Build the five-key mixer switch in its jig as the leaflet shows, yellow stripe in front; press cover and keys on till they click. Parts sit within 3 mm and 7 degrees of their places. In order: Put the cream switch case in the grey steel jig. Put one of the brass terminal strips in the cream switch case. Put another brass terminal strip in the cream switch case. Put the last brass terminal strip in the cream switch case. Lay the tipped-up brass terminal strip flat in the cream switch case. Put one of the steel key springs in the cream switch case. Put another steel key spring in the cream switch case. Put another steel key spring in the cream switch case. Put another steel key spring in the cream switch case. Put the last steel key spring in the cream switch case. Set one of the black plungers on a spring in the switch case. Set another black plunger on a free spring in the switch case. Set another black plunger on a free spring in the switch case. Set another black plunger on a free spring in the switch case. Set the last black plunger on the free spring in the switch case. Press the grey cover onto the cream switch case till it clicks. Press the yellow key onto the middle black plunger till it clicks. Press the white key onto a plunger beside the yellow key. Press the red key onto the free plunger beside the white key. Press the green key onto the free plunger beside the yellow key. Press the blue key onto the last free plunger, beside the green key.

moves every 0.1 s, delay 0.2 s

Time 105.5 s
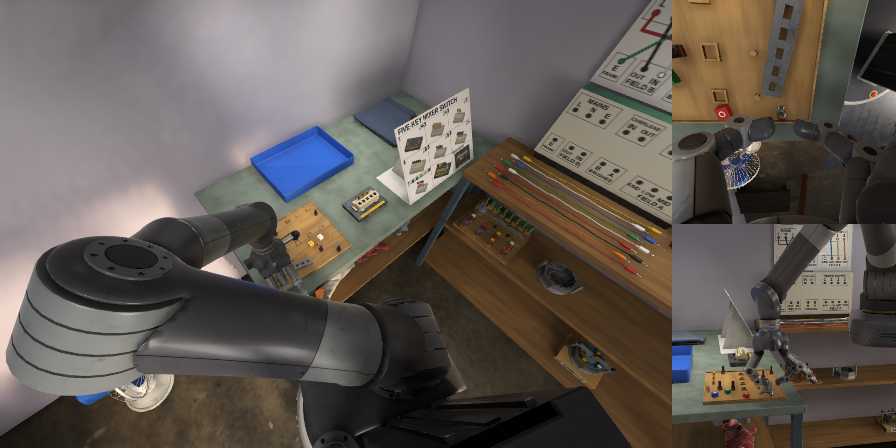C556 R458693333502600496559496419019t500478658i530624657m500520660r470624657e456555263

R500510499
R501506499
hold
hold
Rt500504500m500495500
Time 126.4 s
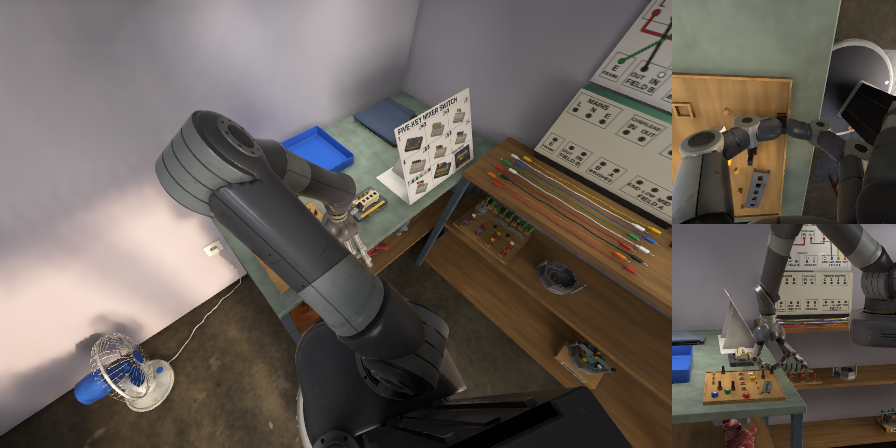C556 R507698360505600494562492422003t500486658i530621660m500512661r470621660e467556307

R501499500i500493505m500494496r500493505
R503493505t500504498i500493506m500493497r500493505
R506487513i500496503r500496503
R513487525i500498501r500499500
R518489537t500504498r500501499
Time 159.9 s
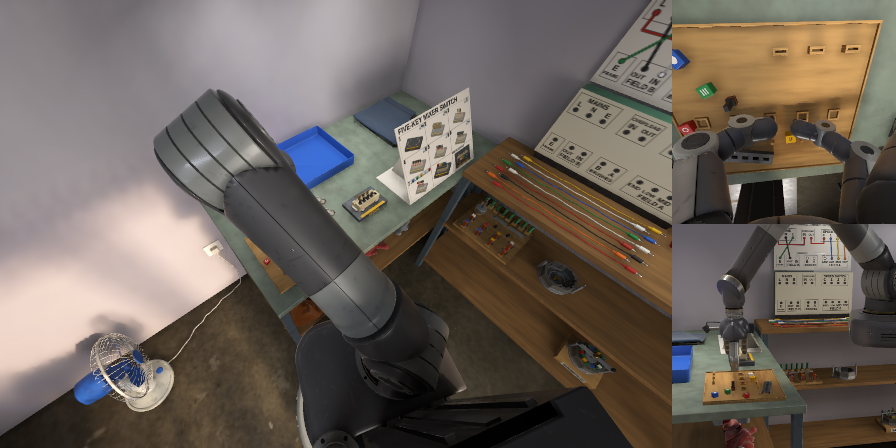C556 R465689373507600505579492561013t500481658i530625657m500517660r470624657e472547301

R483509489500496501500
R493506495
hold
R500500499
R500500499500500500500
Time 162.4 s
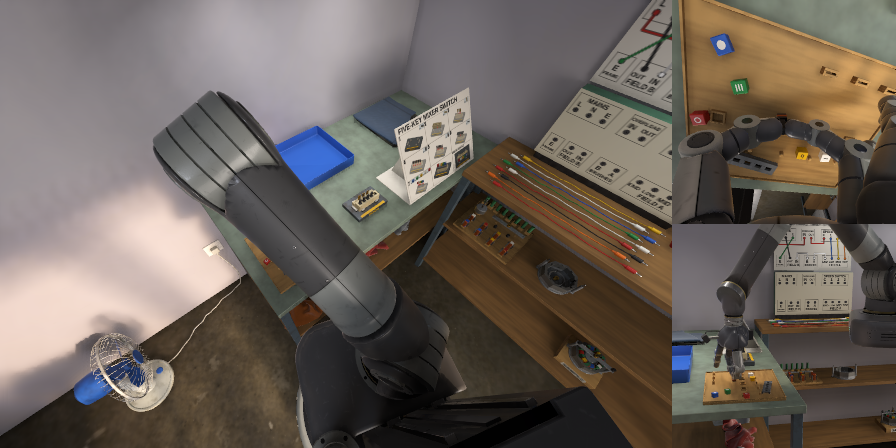C556 R465691374505600506558492581001t500486657i530608669m500511660r470608669e476546305

R544489524500478500500i500492505r500492505
R544489524500477500500i500492504r500492504
R545489524500476500500
R545490524500475500500
R544490524500475500500i500497501r500497501
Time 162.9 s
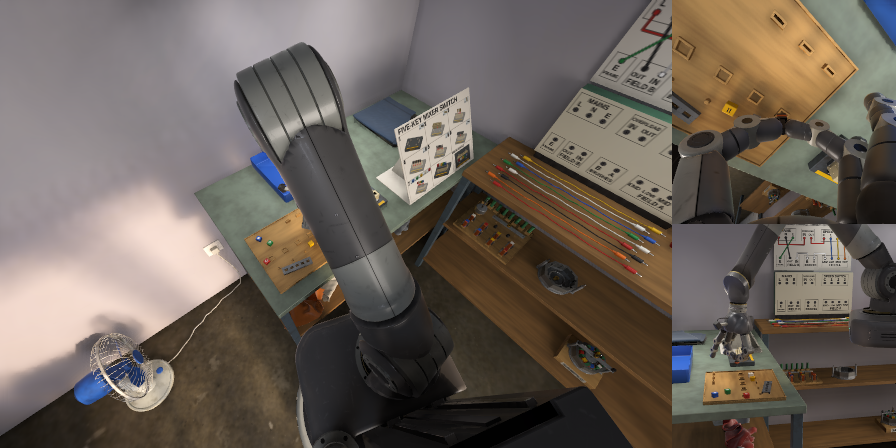C556 R490685388502600508518492598001t500486657i530597675m500510660r470597675e496540317

R544490524500475500500
R544489524500475500500e530504518
R545489523501476500500
R544490523501477500500
R544490524500479500500
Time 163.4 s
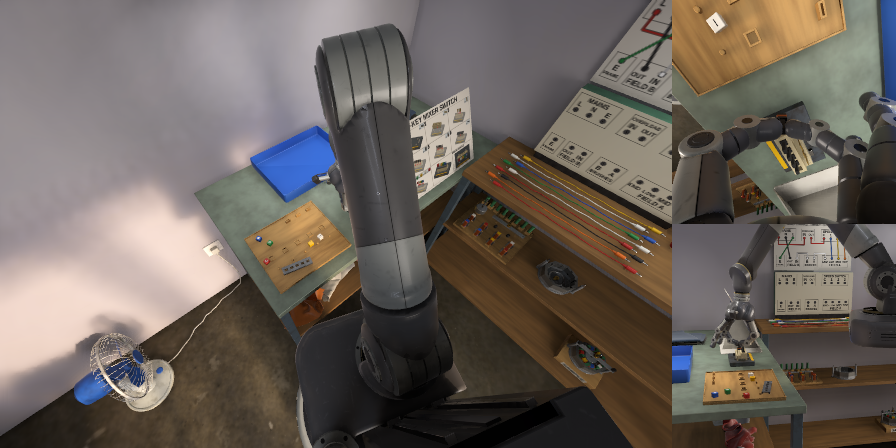C556 R514679402498600508469492595001t500486657i530594676m500510660r470594676e515539325

R545491525500481500500
R543496523500483500500
R534510517501488500500
R523523512501494500500
R512526506
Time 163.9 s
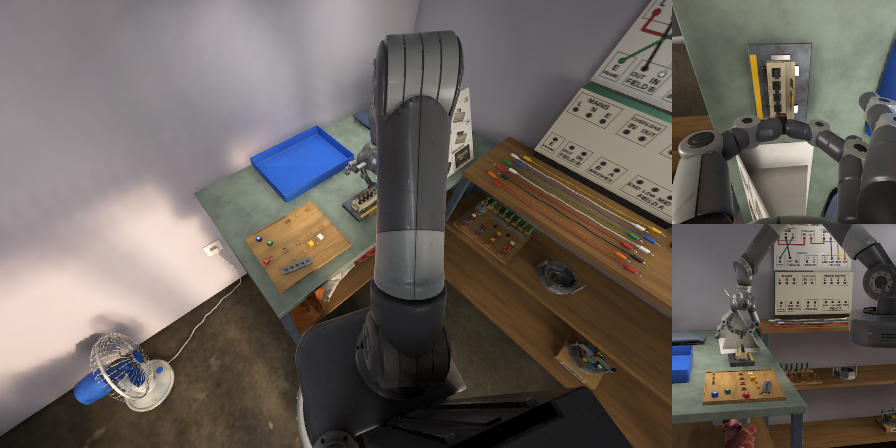C556 R537677414495600507439492579001t500486657i530594676m500510660r470594676e531544333

R504521501501499500500
R500511499
R500504498
hold
hold
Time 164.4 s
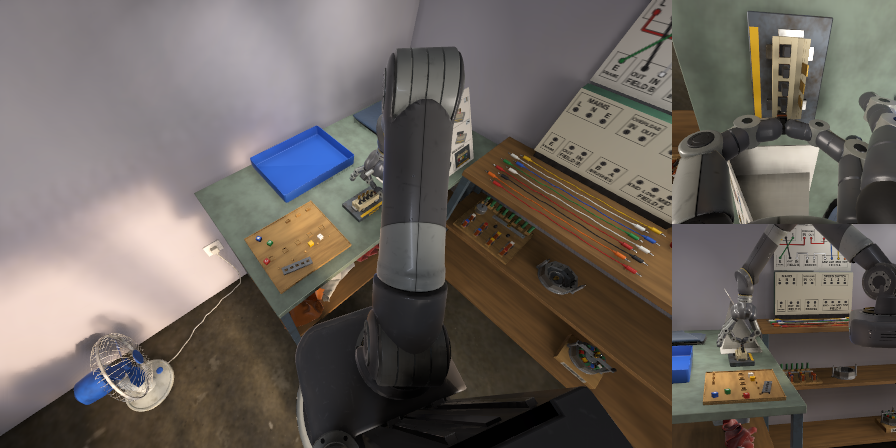C556 R540686416495600507437491577001t500486657i530594676m500510660r470594676e534549338

R500501500497500501500
R500502500494499503500
R501503500494499505500
R501503499495500506500
R500501499497500505500
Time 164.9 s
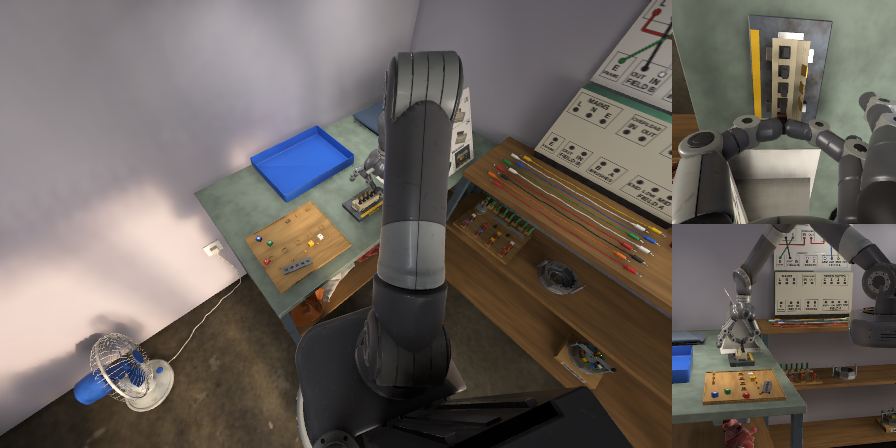C556 R540686416492600501437494577001t500486657i530594676m500510660r470594676e535551340

hold
hold
hold
R500501499501500499500
hold
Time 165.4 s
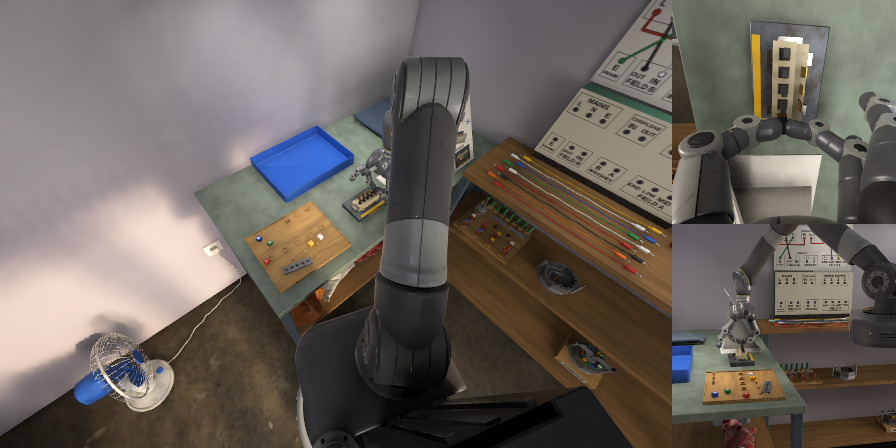C556 R540687417487599498437493577001t500486657i530594676m500510660r470594676e538553342

R500501499
hold
hold
hold
hold
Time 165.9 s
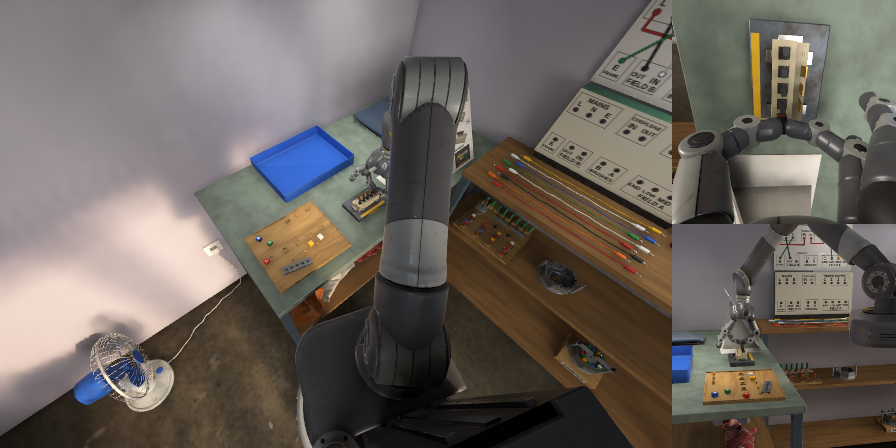C556 R540687417487599498437493577001t500486657i530594676m500510660r470594676e538553342

R501501499501499500500
hold
R501501499500500500500
hold
R501501500
R501501500501500499500
R501502499502500498500
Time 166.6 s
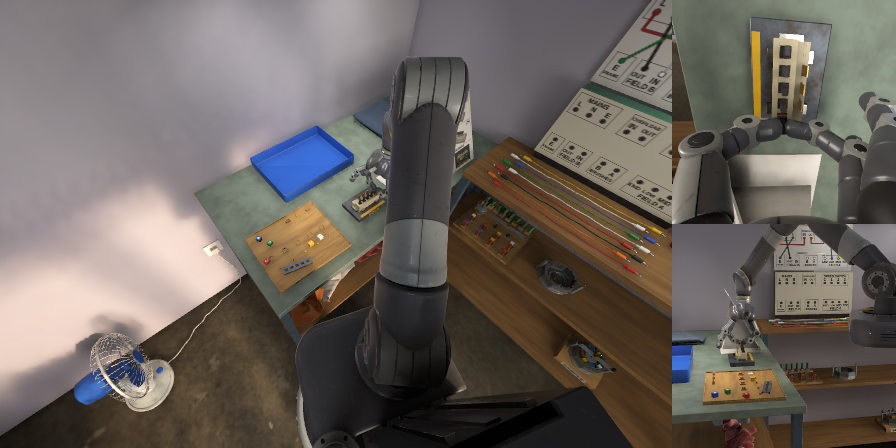C556 R540687417488599499436493577001t500486657i530594676m500510660r470594676e538554342

R499503497504500495500
R498503497506500493500
hold
hold
hold
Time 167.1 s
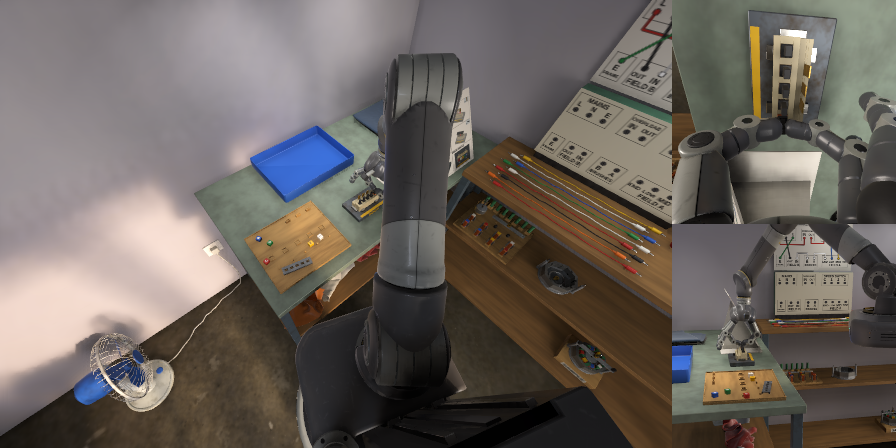C556 R540688417495600505436493576001t500486657i530594676m500510660r470594676e534551340

hold
Rt500503499m500494497
Rt500501500m500498499
Rt500499500m500501500
Rt500498500m500502500
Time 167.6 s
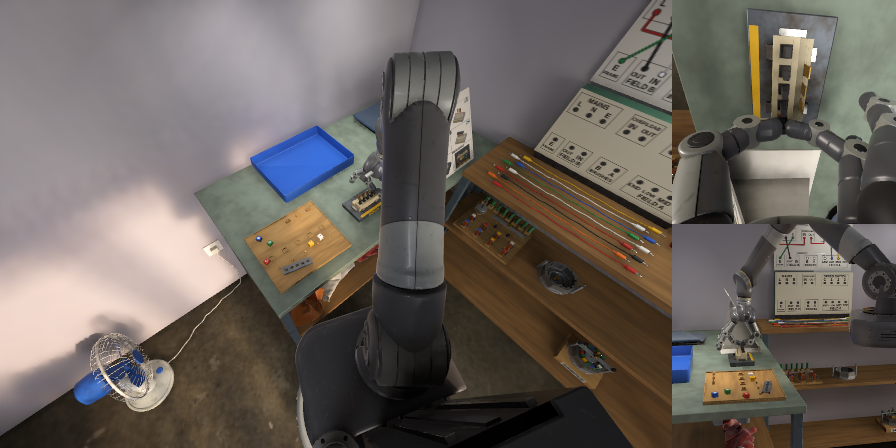C556 R540688417495600505436493576001t500486657i530594676m500510660r470594676e534551340

Rt500496500m500503500
hold
hold
Rt500499500i500514493m500502500r500514493
R500499498t500498500i500517491m500504500r500517491
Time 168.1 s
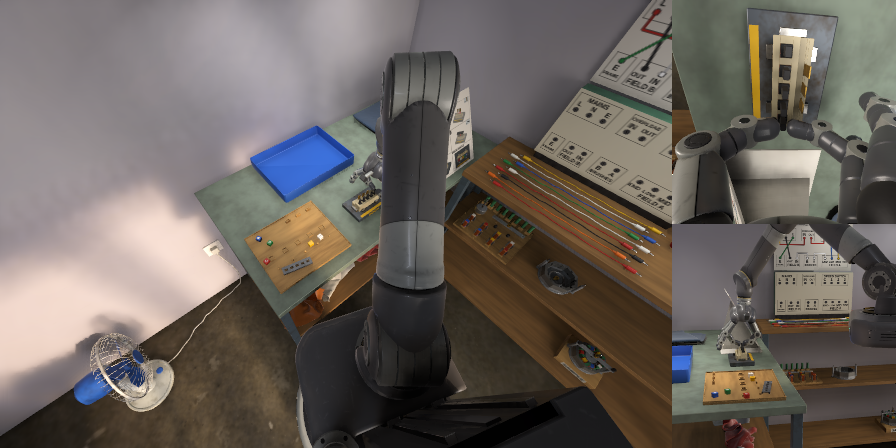C556 R540688417495600505436493576008t500482658i530594676m500514660r470594676e534551340

R499490498t500489501i500517490m500512500r500517490
R497481496500502499500t500488501i500516489m500512500r500516489
R488478485500513499500i500513490r500513490
R478481475500524500500t500495500i500511492r500510492
R473491471500532500500r500506495
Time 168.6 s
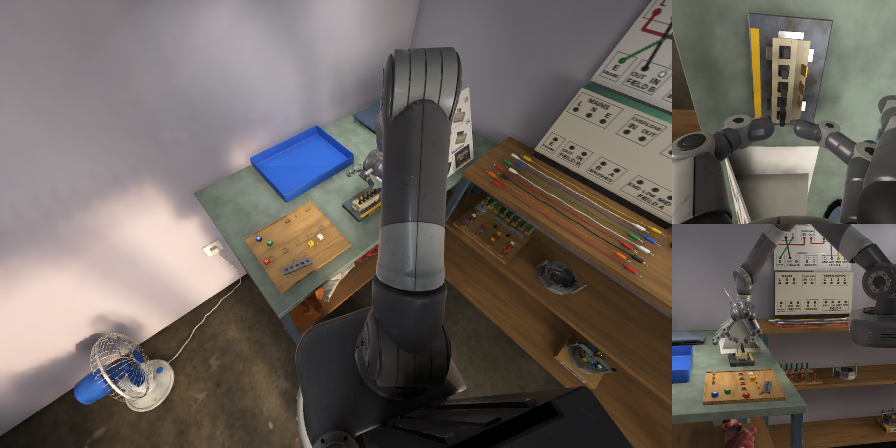C556 R539683415496600505439493579028t500473658i530616664m500525660r470616664e530546335

R472502470499536500500
R473507471499536500500e463498491
R475507473499536499500
R476506474499537499500
R478506475499537500500
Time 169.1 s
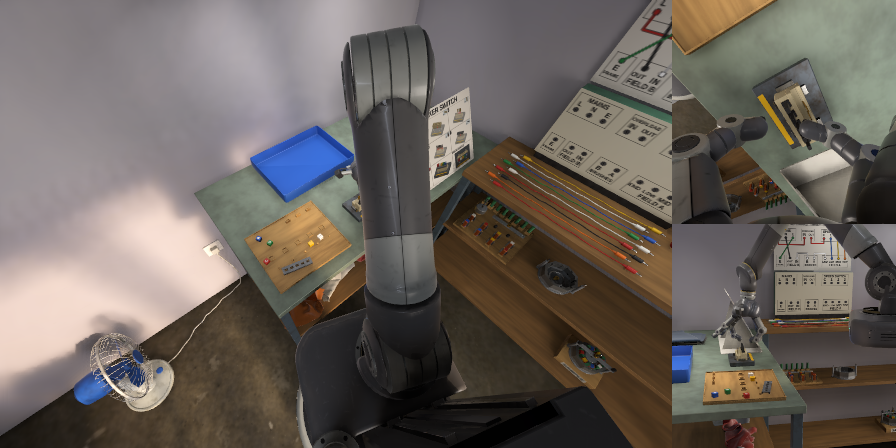C556 R526680401499600507492493599034t500470658i530624657m500527660r470624657e517540326

R479506476500537500500
R478506477500537500500
R478506477499537500500
R479506477499537500500
R480505477500536501500
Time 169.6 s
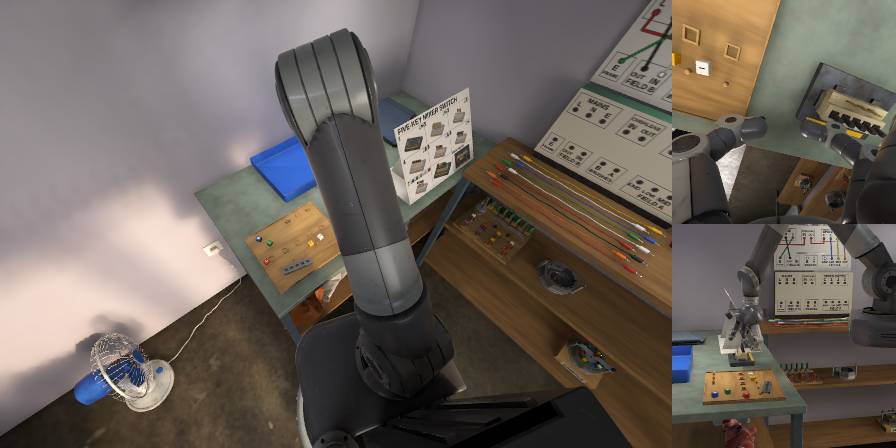C556 R512684387504600504566494575034t500470658i530624657m500527660r470625657e497540317

R479505477500536501500
R479506477500537500500
R479506477500537500500
R479506476500536501500
R479506476500536501500
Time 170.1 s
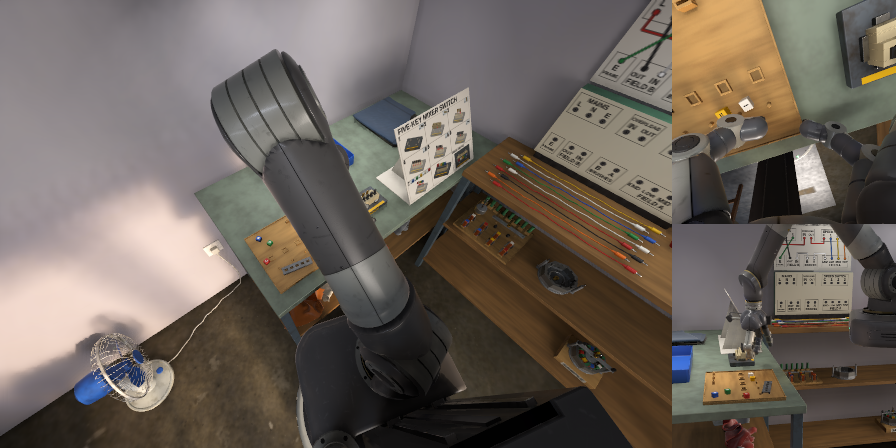C556 R500687374505600501599495512034t500470658i530624657m500527660r470625657e482542308

R478506475499537500500
R476506475500537500500
R475507473500536500500
R474507471500536501500
R474508470500534501500e474516473
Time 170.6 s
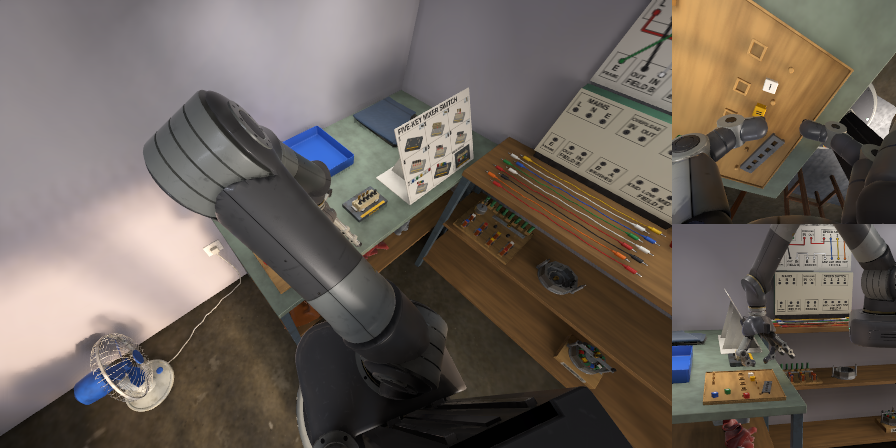C556 R487690361504600498582496444034t500470658i530624657m500527660r470625657e469547295

R475509471500529500500
R481509479500518500500
R488509486500508500500
R495506493500503500500
hold
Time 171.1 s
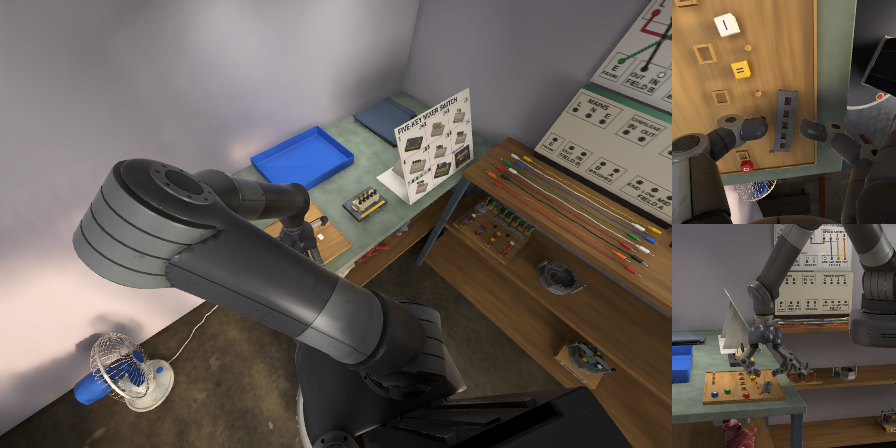C556 R475694347502600497544496410034t500470658i530624657m500527660r470625657e459553281

R500501499
hold
hold
hold
R501506498
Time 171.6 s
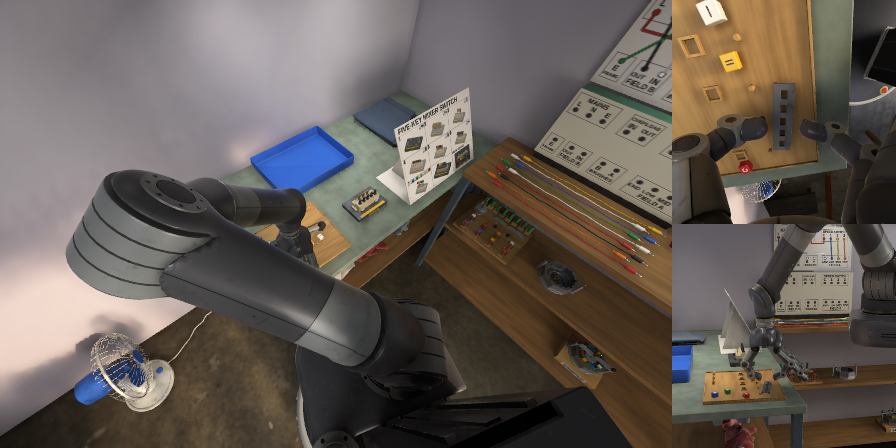C556 R474695346502600497543496410034t500470658i530624657m500527660r470625657e458553281

R502512498
R502513498
R501511499
R500507499
hold
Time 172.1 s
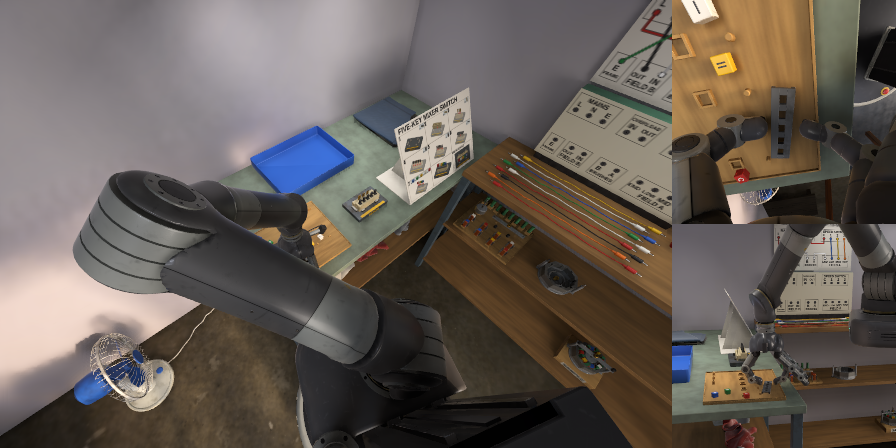C556 R474700346502600497543496410034t500470658i530624657m500527660r470625657e456556283

hold
Rt500506500m500496500
Rm500495500
Rt500506500m500495500
Rm500495500
Rt500502500m500495500
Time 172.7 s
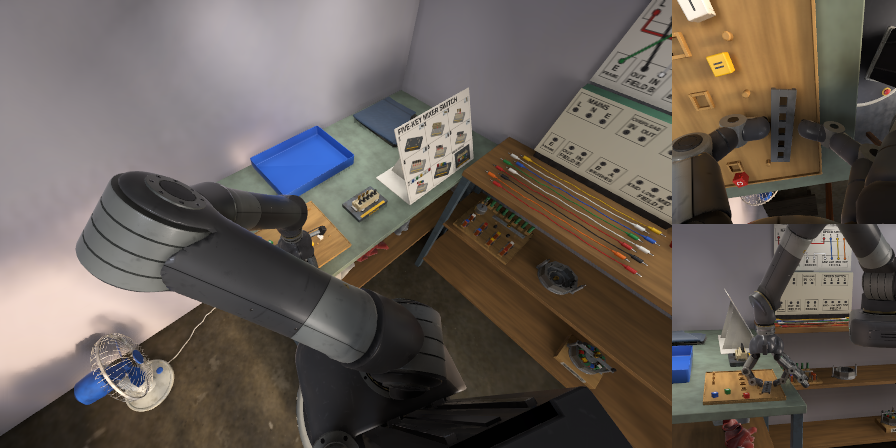C556 R474701346502600497543496410026t500474658i530624657m500524660r470625657e456557284

Rt500503500m500495500
Rm500495500
Rt500499499m500499499
Rt500501498i500499501m500496498r500498502
Rt500502498i500496504m500495497r500493506
R501499500i500494505r500493506
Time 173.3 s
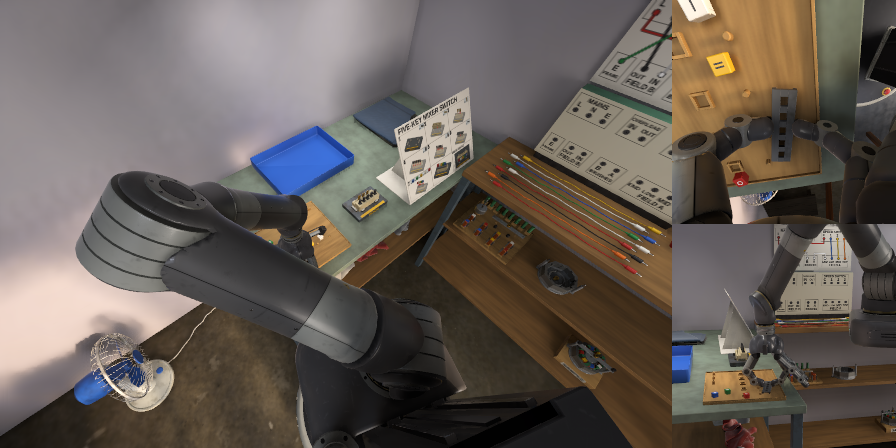C556 R474701346502600497543496410019t500477658i530624657m500518660r470624657e456557284

R504492502t500504499i500493506m500494498r500492506
R508485507500499501500t500505498i500492506m500493497r500492506
R518483518500498501500i500492506r500492506
R528486529500497500500t500506497i500493505m500491496r500492505
R533488535500497500500i500492505r500492505
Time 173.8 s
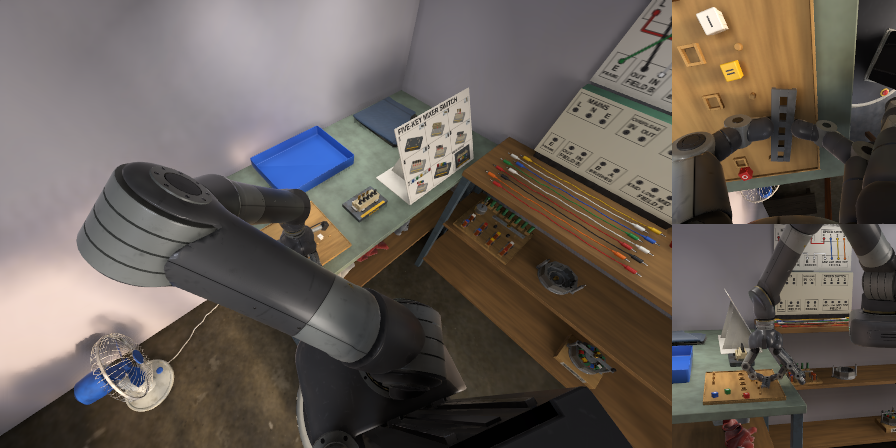C556 R478695351501600497544497410018t500477658i530614666m500518660r470613666e460553286

R535490535500496499500i500492505r500492505
R535490535500496499500i500493504r500492505
R534490535500496500500i500493504r500492504
R534490535501496500500
R535490535501495500500i500495502
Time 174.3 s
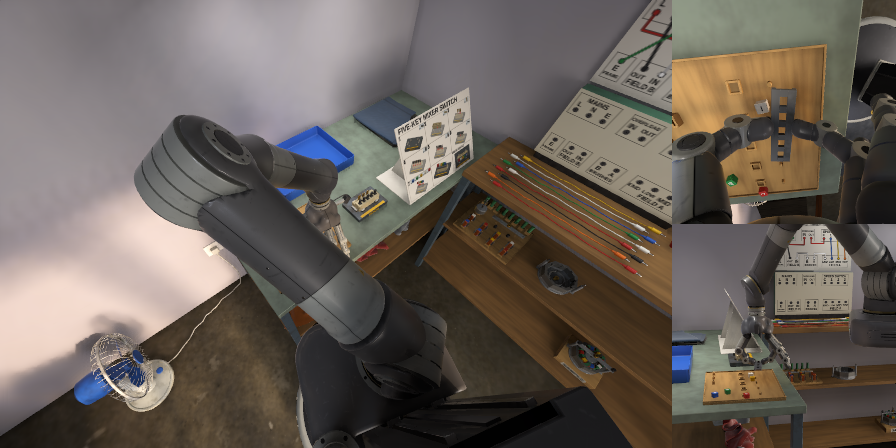C556 R497689370502600496551496414018t500477658i530603672m500518660r470600674e468552304

R534490535500495500500r500496501
R534490536501496500500i500497501r500497501
R534490535501496500500i500496502
R535490534501496500500
R534490535501496500500
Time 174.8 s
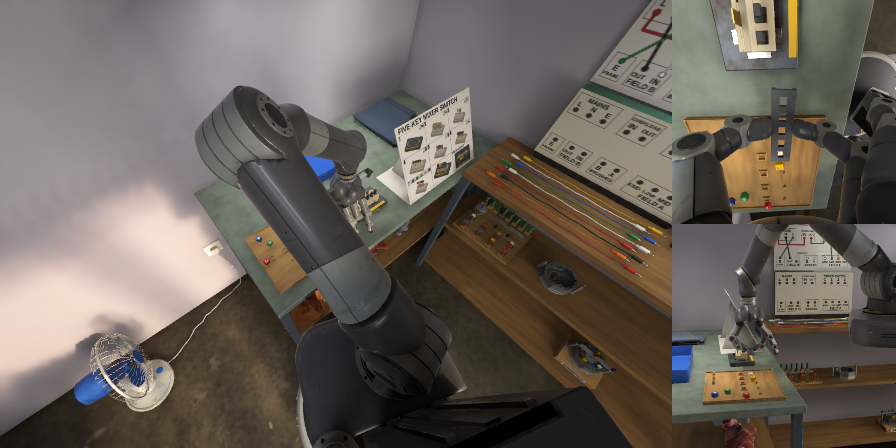C556 R516683391502600497558496419018t500477658i530597675m500518660r470595676e478554320

R534491535501496500500
R531495532501497500500
R527501527500498499500
R517509517
R507514507501500500500
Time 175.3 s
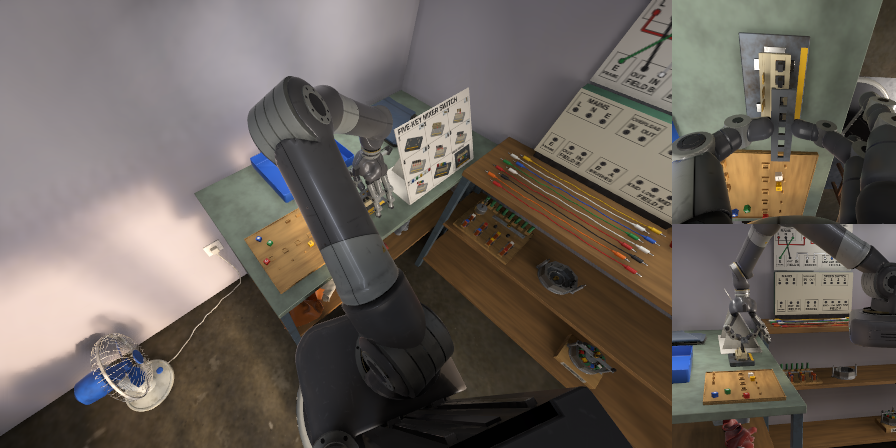C556 R533679409503600497564496423018t500477658i530595677m500518660r470595676e489560335

R502510501
R501503499
hold
hold
R501501499500500501500
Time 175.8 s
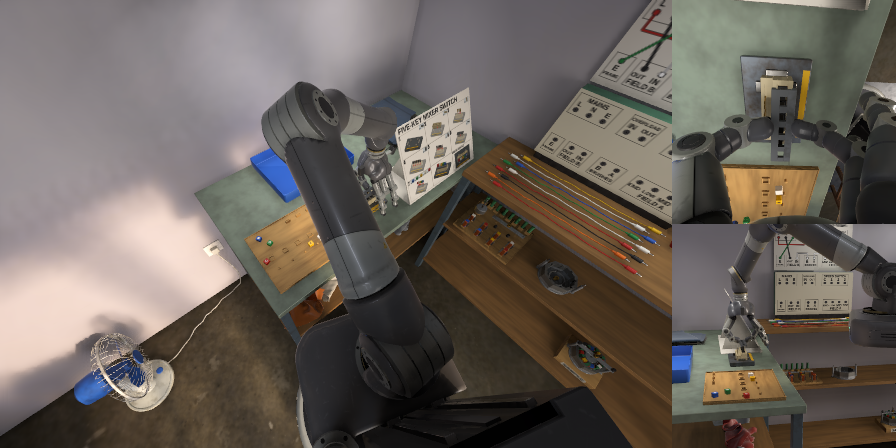C556 R535683411503600497564496423018t500477658i530595677m500518660r470595676e490563338

R502502500
R502502500
hold
hold
hold
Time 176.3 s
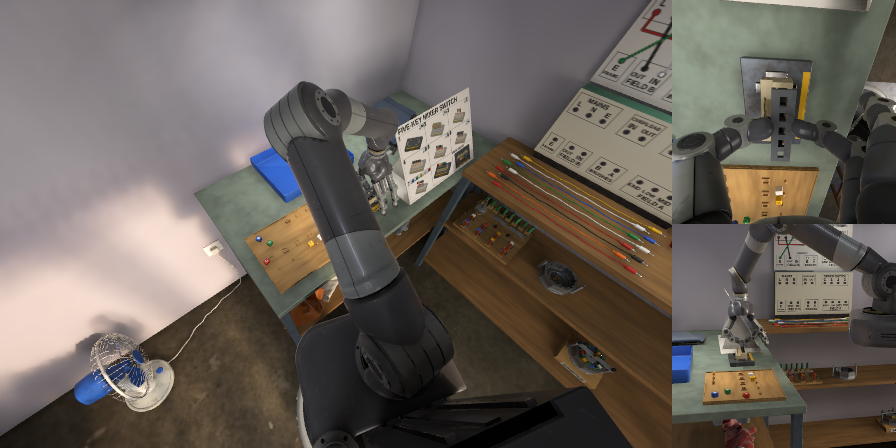C556 R536684412502600497564497423018t500477658i530595677m500518660r470595676e491564339

R500501499
R499501498500501500500
R499504498
R500506499
R501507499
R501507499
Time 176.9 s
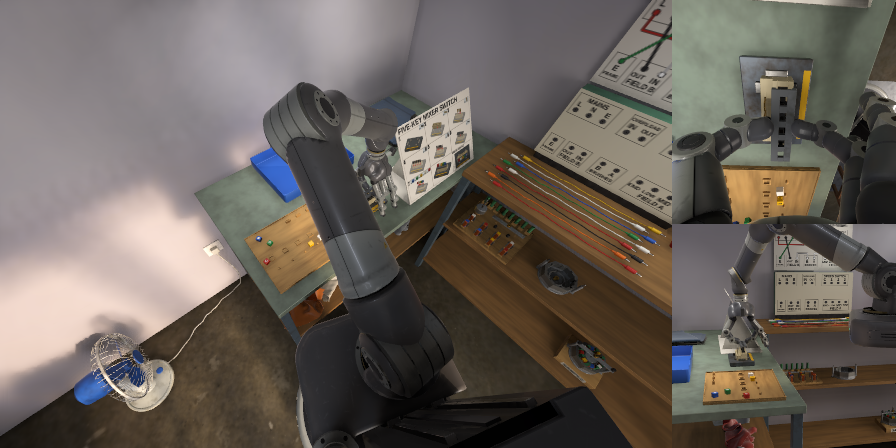C556 R535685412502600497563497422018t500477658i530595677m500518660r470595676e491564339

R501508499
R500507499
R500504499
hold
hold
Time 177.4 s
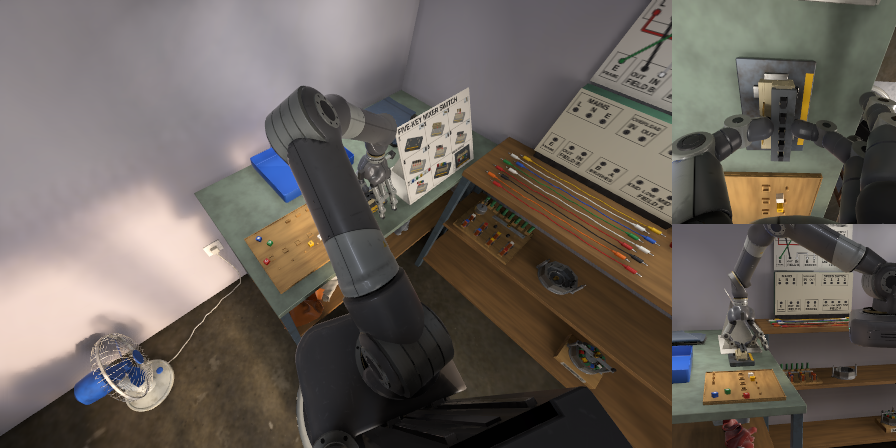C556 R535689411502600497563497422018t500477658i530595677m500518660r470595676e491566340

Rt500504498m500493497
Rt500501499m500498499
Rt500499500m500501500
Rt500498500m500502500
Rt500496500m500504500
Rt500498500i500511494m500505500r500511494
Ri500517491r500520489
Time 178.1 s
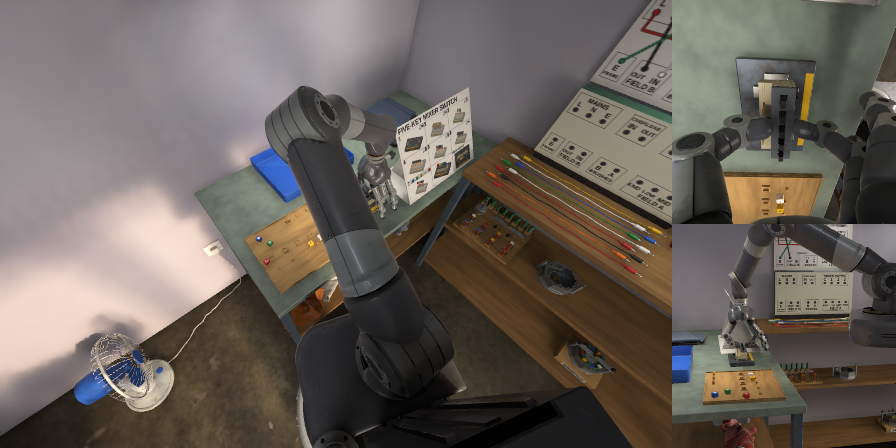C556 R535689412502600497563497422021t500475658i530595677m500520660r470595676e491566340

Ri500520488m500502500
Rt500501500i500516489r500514491
R500499499i500513490r500512491
R500498499t500505500i500510492m500495500r500511492
R501498499t500505500
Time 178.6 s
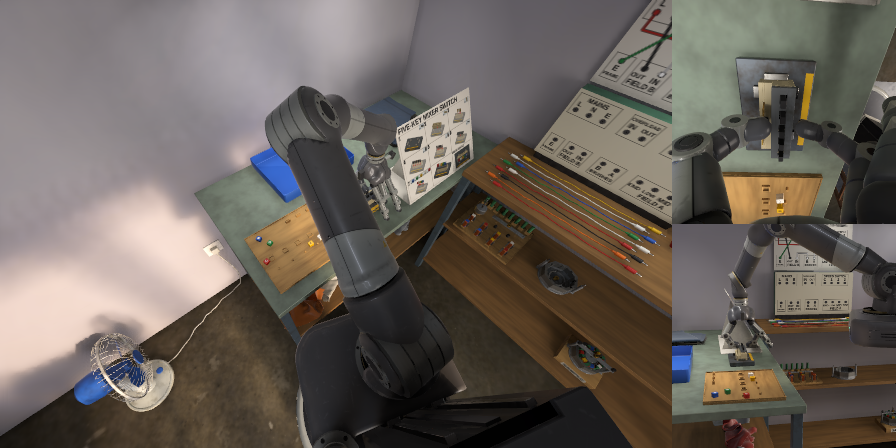C556 R535688412502600497563497422025t500474658i530618662m500523660r470617663e491566340

Rt500505500m500495500
Rt500504500m500495500
Rt500503500m500495500
Rt500503500m500495500
Rt500504500
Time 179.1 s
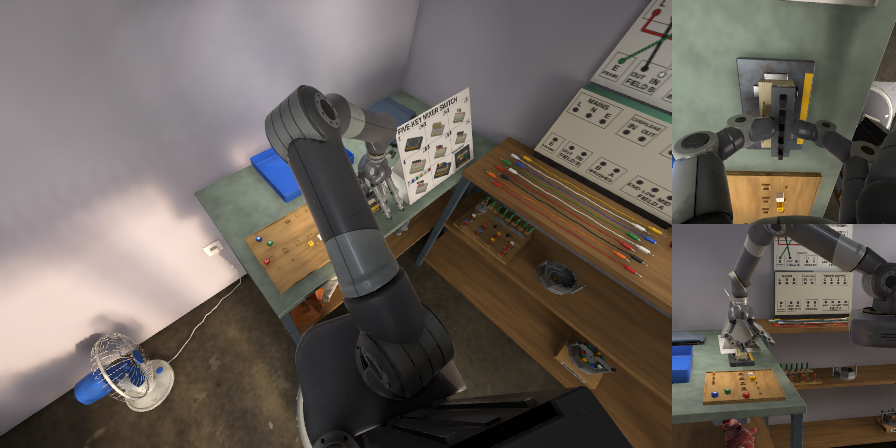C556 R535688412502600497563497422012t500480658i530624657m500516660r470624658e491566340

Rt500504500
Rt500502498i500499501m500496498r500500499
Rt500502499i500501499m500499500r500501499
R500501499r500503497
R500503499m500501501
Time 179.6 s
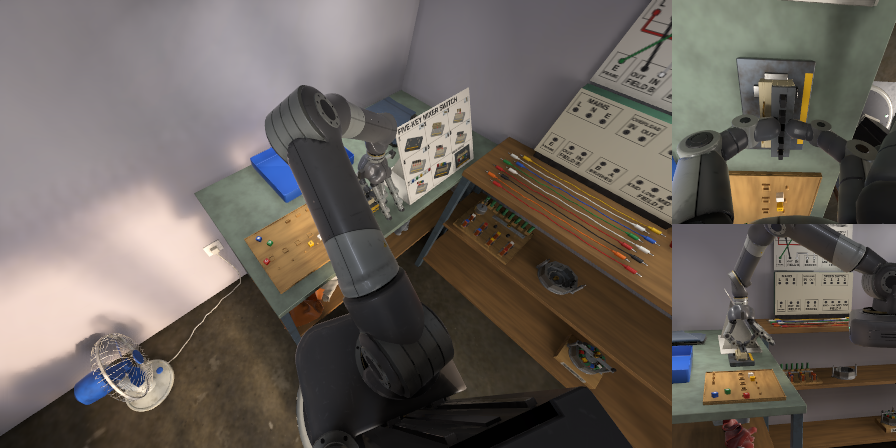C556 R535688412502600497563497422004t500484657i530624658m500511659r470621660e491566340

R500505499m500501500r500504496
R500506499
R501506499
R501507498t500500501r500504496
R501509498r500503497
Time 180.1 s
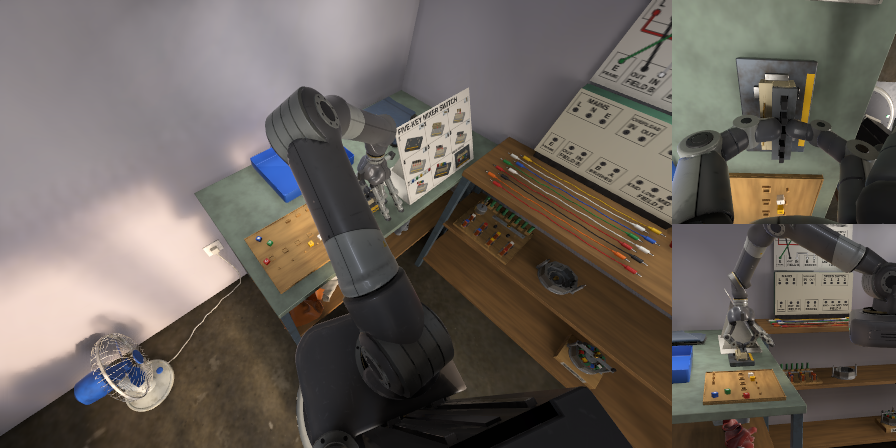C556 R535689412502600497563497422004t500485657i530625657m500512660r470622660e491567341

Rt500499501
Rt500501500i500497503m500497499r500501499
Rt500502500i500493506m500494498r500498502
Rt500504499i500493506m500492497r500494505
Ri500492506m500493497r500492506
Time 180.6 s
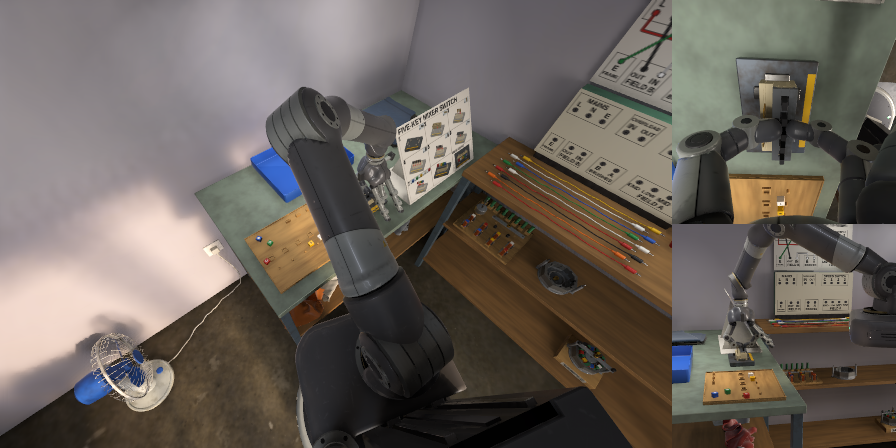C556 R535690412501600498563497422002t500486655i530623659m500511658r470620661e491567341

Rt500503500m500495498r500495504
R501504498t500501500i500501499m500499499r500502499
R501501498t500499500i500505496m500501500r500506496
R501498498t500497500m500503500
R501495498t500499500i500503498m500501500
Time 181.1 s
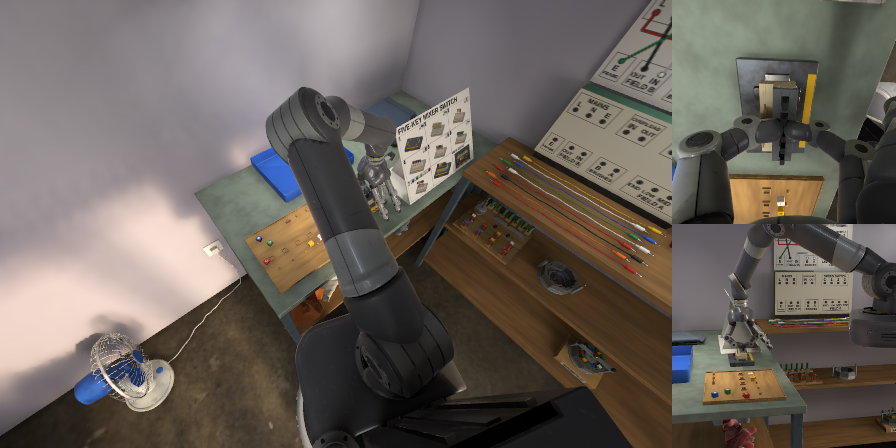C556 R535690412501600497563497422000t500486655i530618663m500510658r470616664e491567341

R500488497t500498500m500502500
R496483494t500493501i500501499m500507501r500503498
R482488484t500492502i500502498m500510502r500504497
R468497472499499500500t500493502i500503497r500504496
R462504466t500495502m500505501r500503497
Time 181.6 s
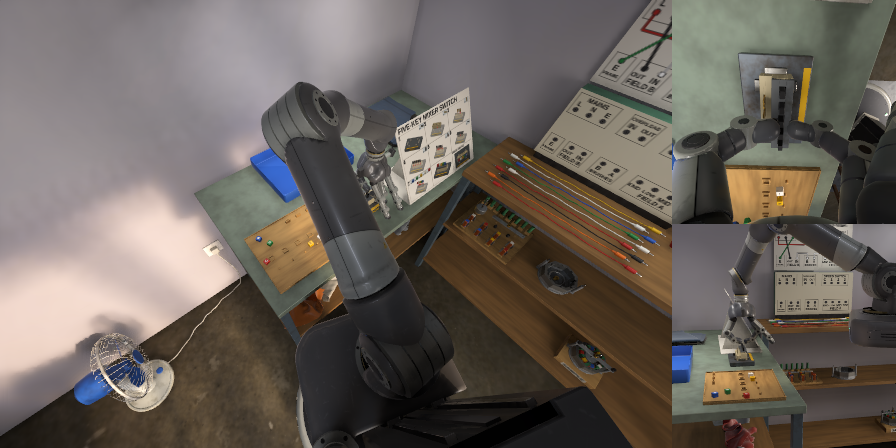C556 R531684408501600497563497422013t500480656i530621660m500517659r470621660e488562336

R461506466500499500500i500502498
R462507466500499500500r500505496
R462507466500498500500
R461508465
R461507466r500501499
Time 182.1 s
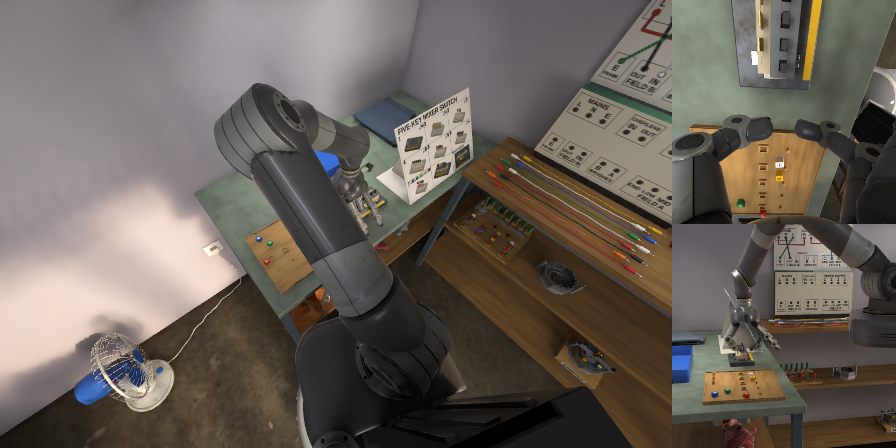C556 R510687390502600497565497424023t500476658i530624657m500522660r470624658e477555320

R462507466500499500500
R462507466
R465507469499499500500
R470508473
R479509480500499500500
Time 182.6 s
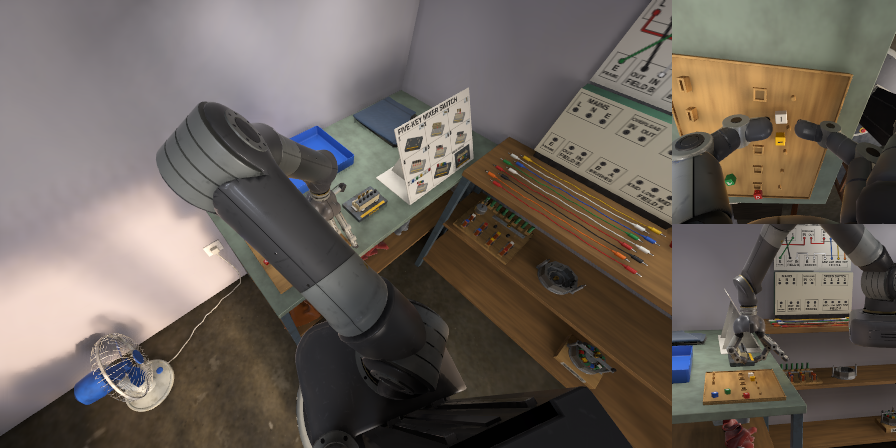C556 R489690372502600498566497425023t500475658i530624657m500522660r470625657e468552304

R487509487
R494506493
hold
R500500499
hold
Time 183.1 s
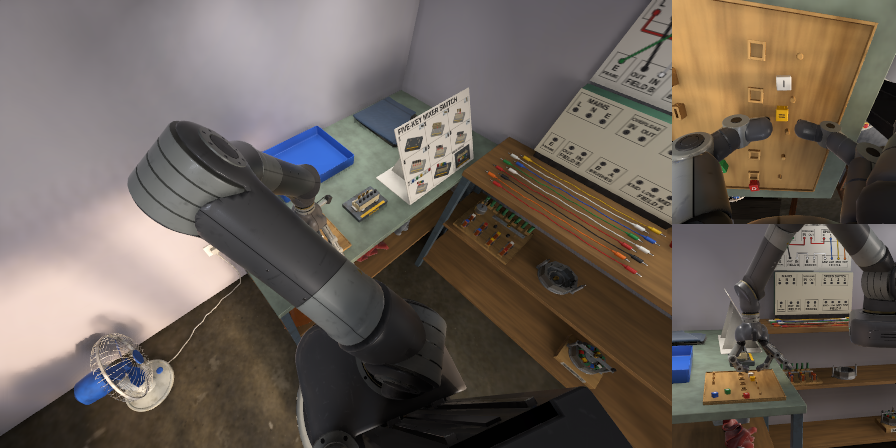C556 R482694366502600498567497426023t500475658i530624657m500522660r470625657e464553299

R500502499
R501507499
R501511499
R501512499e492514509
R501511498500499500500e493513508
R500507498
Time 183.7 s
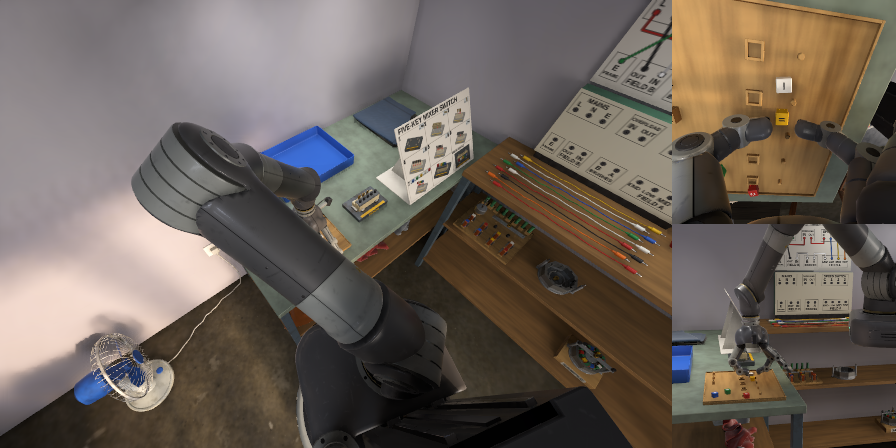C556 R482697366502600497567497425023t500475658i530624657m500522660r470625657e464555300

hold
hold
Rt500505500m500496500
hold
Rt500505500m500496500
Rt500504500m500496500
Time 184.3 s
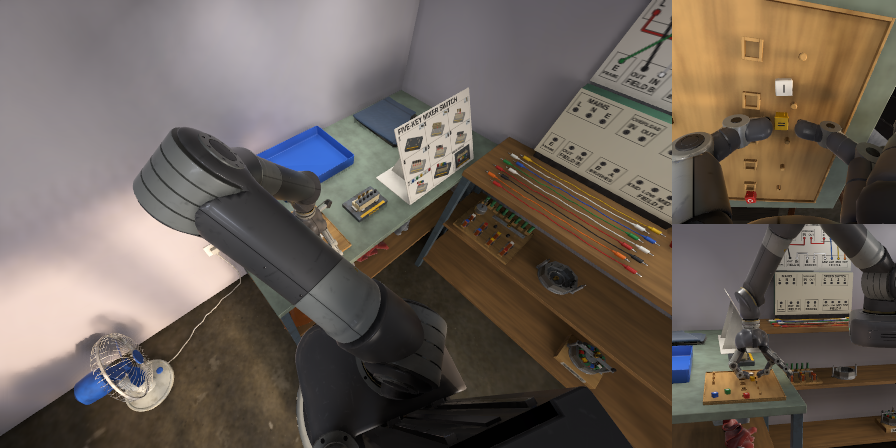C556 R482699365502600497567496426020t500477658i530624657m500520660r470625657e462557301

Rt500503500m500496500
Rt500503500m500496500
Rt500504500m500496501
Rt500504500m500499501
Rt500500499i500499501m500498499r500499501
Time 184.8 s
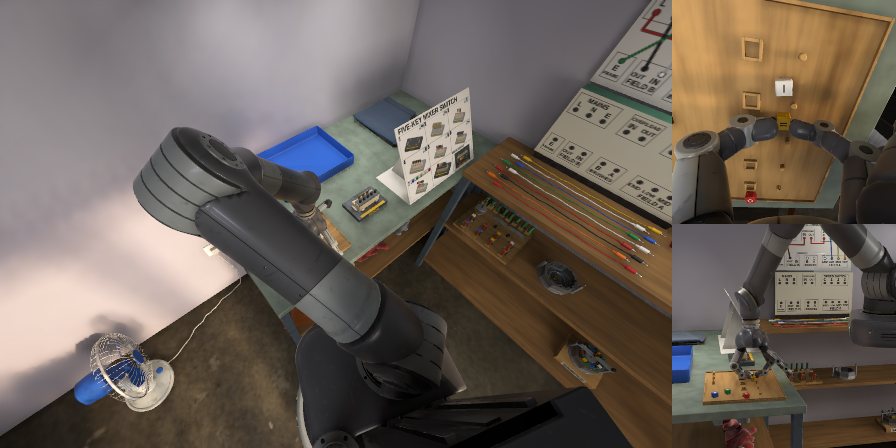C556 R482699365502600497567496426009t500482658i530624657m500515660r470625657e462557301

Rt500501498i500495504m500495497r500496504
R501500500i500493506r500494505
R503490501t500504498i500492506m500494497r500493506
R506481504i500492506m500494497r500494505
R517478513500501500500t500505498i500492506m500493497r500496503
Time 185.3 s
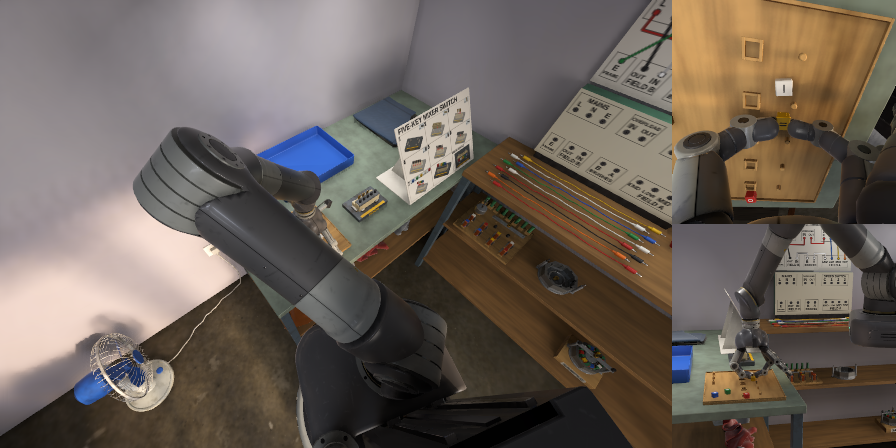C556 R482698366502600497567496426009t500482658i530619661m500514660r470619662e463556300

R529479524t500505497i500492505r500496503
R536484530500501500500i500492505m500492496r500495503
R538489532i500492505r500496503
R538490532501501500500i500492505r500496503
R539490532501502500500t500505497i500492504r500495503
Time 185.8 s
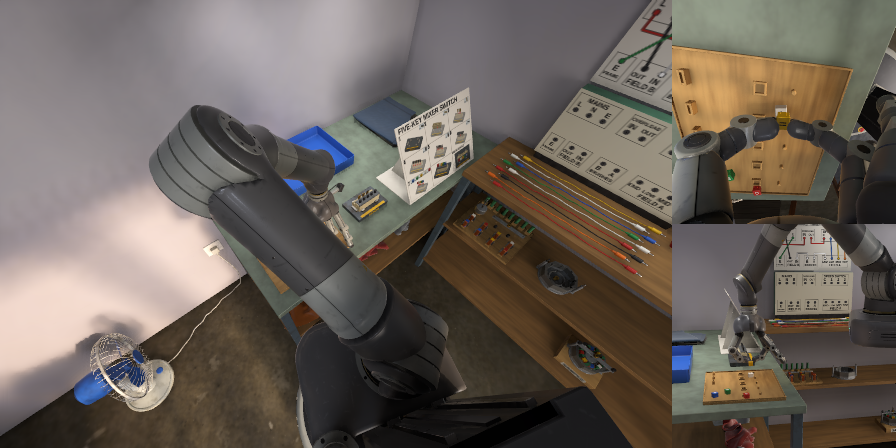C556 R493688375502600497566497425008t500482658i530608669m500514660r470612668e469552306

R539491531i500491504r500498501
R539491531501502501500
R539490532i500496502r500497501
R538491531501501500500
R535494529r500495503
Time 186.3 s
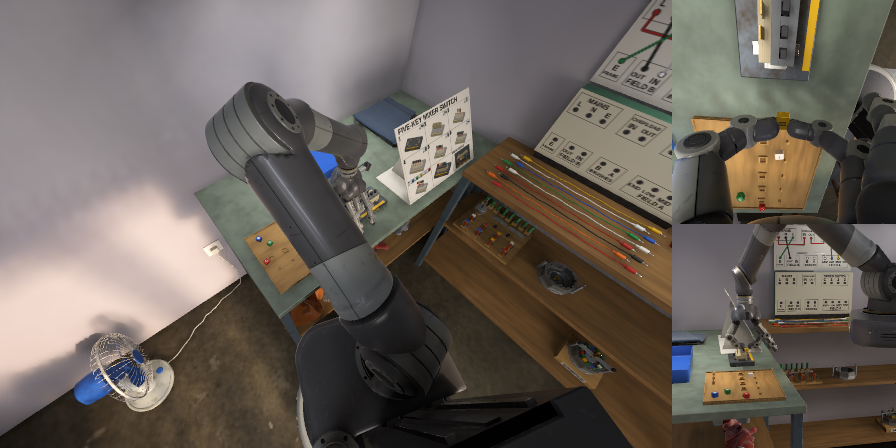C556 R517682396501600498564498423008t500483658i530596675m500513660r470607670e482555325

R530496525501501500500r500494503
R522503517
R512508510
R505507504r500496501
hold
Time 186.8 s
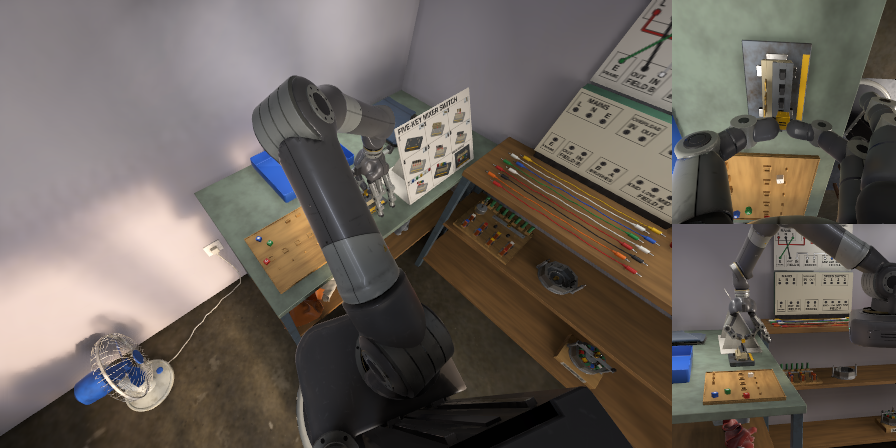C556 R533681409501600498563498422007t500483658i530595676m500513660r470599675e490561336

hold
hold
R500502498502498501500
R500502498504496502500
R500501498
